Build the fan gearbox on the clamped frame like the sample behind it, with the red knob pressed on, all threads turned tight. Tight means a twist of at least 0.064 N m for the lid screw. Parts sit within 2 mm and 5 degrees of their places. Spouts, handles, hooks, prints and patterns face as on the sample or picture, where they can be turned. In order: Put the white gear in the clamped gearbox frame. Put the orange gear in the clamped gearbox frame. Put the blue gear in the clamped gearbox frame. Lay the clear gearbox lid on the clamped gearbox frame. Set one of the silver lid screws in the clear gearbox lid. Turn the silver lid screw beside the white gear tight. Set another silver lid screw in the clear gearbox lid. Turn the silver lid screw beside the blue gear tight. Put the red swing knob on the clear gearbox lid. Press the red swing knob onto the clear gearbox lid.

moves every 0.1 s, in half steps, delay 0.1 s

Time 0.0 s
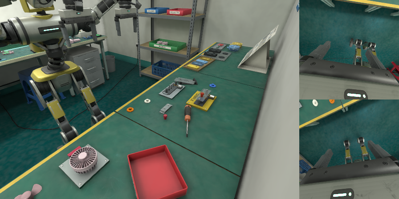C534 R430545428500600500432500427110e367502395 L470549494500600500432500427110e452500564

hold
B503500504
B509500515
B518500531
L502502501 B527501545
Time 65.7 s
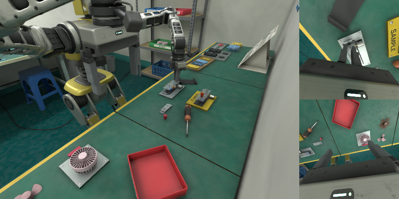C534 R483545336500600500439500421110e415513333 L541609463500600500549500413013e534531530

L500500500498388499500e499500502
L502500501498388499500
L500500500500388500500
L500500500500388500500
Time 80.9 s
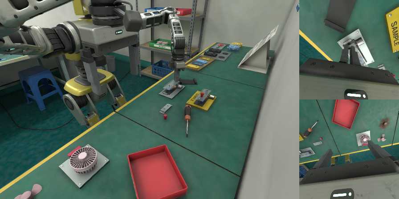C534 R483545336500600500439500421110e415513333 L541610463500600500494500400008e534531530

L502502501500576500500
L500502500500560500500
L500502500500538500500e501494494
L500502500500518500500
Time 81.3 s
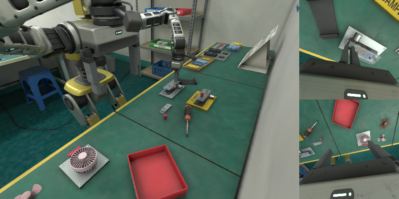C534 R483545336500600500439500421110e415513333 L541610463500600500459500409008e533530530

hold
hold
L500502500500500500510
L500502500500500500506
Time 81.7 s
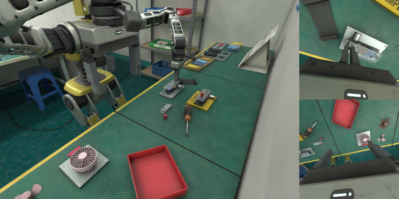C534 R483545336500600500439500421110e415514333 L541610462500600500456500410017e534530530

L502500501
L500490500
L499478497500496500511
L494470485500484500500
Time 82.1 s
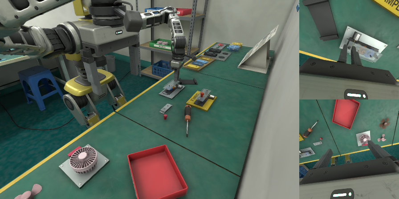C534 R483545336500600500439500421110e415514333 L541607462500600500458500409025e533529530

L489468471500468500500
L482478451500448500500
L475492433500430500500
L471500424500422500500
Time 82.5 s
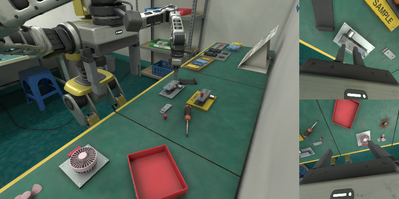C534 R483545336500600500439500421110e415514333 L538603452500600500493500400025e537527521

L470502423500420500500e522484416
L471500424500418500500e516482415
L471500424498416499500
L470500423498418499500
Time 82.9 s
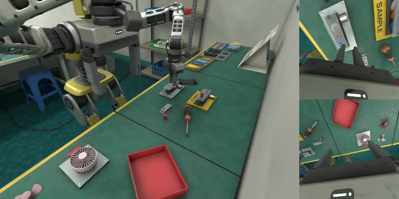C534 R483545336500600500439500421110e415513333 L531603435500600500551500414025e541524502

L471502424500418500500
L471506424499418502500
L471512424497418501500
L470516426498418499500e488504420
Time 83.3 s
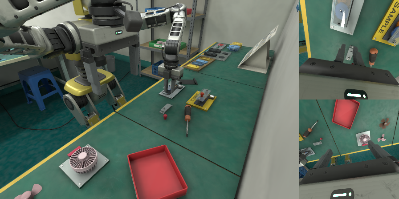C534 R483545336500600500439500421110e415513333 L524605417500600500594500467025e541525485

L472518427498420499500e481502419
L475522438500432500500
L482524454500448500500
L490524474498470499500
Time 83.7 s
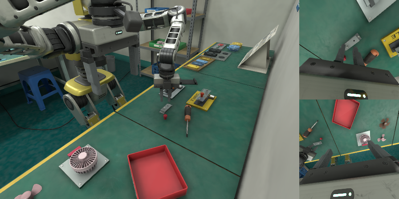C534 R483545336500600500439500421110e415513333 L520610404500600500599500512025e537526469

L496522491498488499500
L501514498
hold
hold
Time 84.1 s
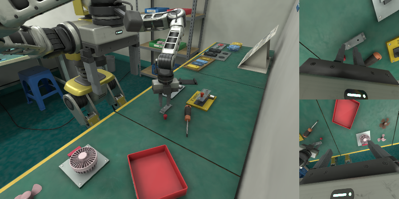C534 R483545336500600500439500421110e415513333 L519612404500600500599500515025e537528468

hold
L500506500
L500514500
L500518500
L500518500
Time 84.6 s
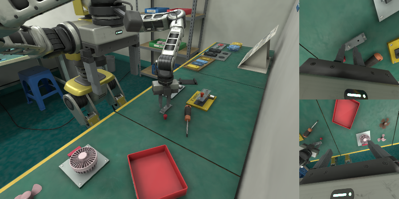C534 R483545336500600500439500421110e415513333 L519615404500600500599500515025e537530467

L502512501
L500506500
L500502500
hold
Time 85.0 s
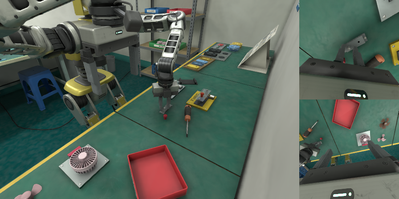C534 R483545336500600500439500421110e415513333 L519616404500600500599500515025e537531467

L500500500500500500476
hold
hold
hold
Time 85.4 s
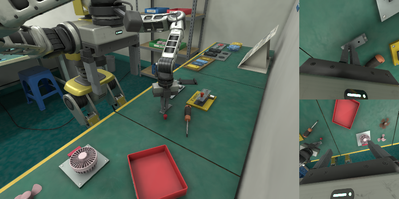C534 R483545336500600500439500421110e415513333 L519616404500600500599500515007e537531467

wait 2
L500490500
L502476501500498500500
L502456505500488500500
L503444515500474500500
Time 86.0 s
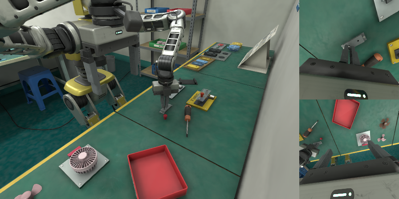C534 R483545336500600500439500421110e415513333 L520611404501600500598499518007e537528468

L505450532500442500500
L508468548502412501500e507462545
L510480556501398503500
L510484556500394500500
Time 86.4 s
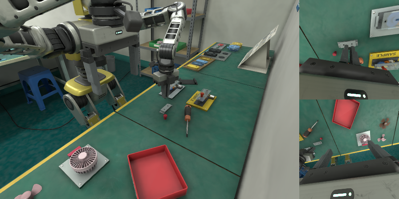C534 R483545336500600500439500421110e415513333 L521603413500600500572500569007e538520478

L509486558500392500500
L509488558500390500500
L511492559502390501500e500478553
L512496557502392501500e498480552
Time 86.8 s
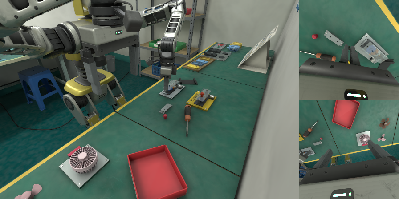C534 R483545336500600500439500421110e415513333 L523600426500600500498500600007e539515490

L510498556500392500500e498486554
L508500555500394500500e496488553
L508508548500410500500e497498542
L505518537502432501500e505522537
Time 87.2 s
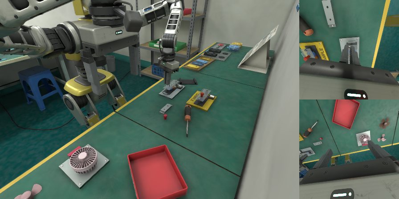C534 R483545336500600500439500421110e415513333 L525601438500600499430501571007e538513501

L503524520502462501500e508530518
L502524508500486500500
L500514500
hold
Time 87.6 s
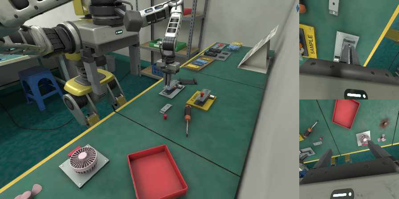C534 R483545336500600500439500421110e415513333 L525605441500600500418500558007e539518504

L500500500500500500500
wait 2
L500502500
L501504498
L501506498
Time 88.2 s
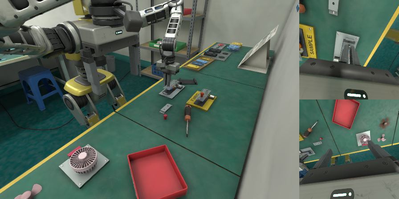C534 R483545336500600500439500421110e415513333 L525606441500600500418500558007e539518503

L500508500
L499510502
L500508500e503514502
L500508500e504520505
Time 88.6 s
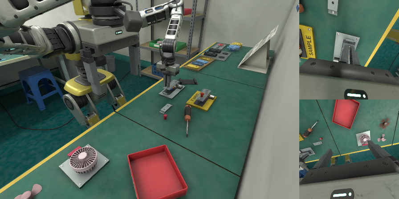C534 R483545336500600500439500421110e415513333 L525607441500600500418500558007e540520503

L500508500e503518502
L500508500e502510501
L500508500e501506498
hold
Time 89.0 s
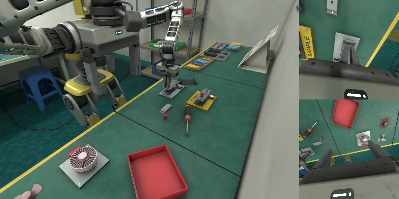C534 R483545336500600500439500421110e415513333 L525609441500600500418500558007e540522504

L500500500
hold
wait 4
L500500500500524500500
L500500500500554500500
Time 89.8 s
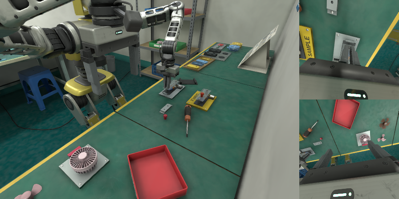C534 R483545336500600500439500421110e415513333 L525609441500600500423500563007e540522504

L500500500500580500500
L500500500500600500500e500498500
L500500500500608500500
L500500500500610500500
